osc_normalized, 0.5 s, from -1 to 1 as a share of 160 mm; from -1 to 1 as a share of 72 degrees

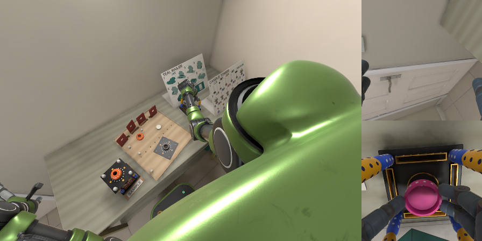R 567 -548 72, -1 1 -100, 0 100 1, 40, tips 0 -29 145, 12 28 147, -12 29 146. L 524 426 301, 80 37 -47, -43 -20 -88, 126, tips 0 75 145, 12 -74 147, -12 -74 147. Base. Head -40 57. Camera 88 -45 901, 42 -34 -84, -64 -77 0

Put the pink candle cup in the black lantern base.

[0.003, -0.003, -0.048, 0.000, 0.000, 0.000, 0.59, 0.000, 0.000, 0.000, 0.000, 0.000, 0.000, 0.000, 0.000, 0.000, 0.000, 0.000, 0.000, 0.000, 0.000, 0.000, -1.00, 0.000, 0.000, 0.000, 0.000, 0.000, 0.000, 0.000, 0.000, 0.000, 0.000, 0.000, 0.000, 0.000, 0.000]
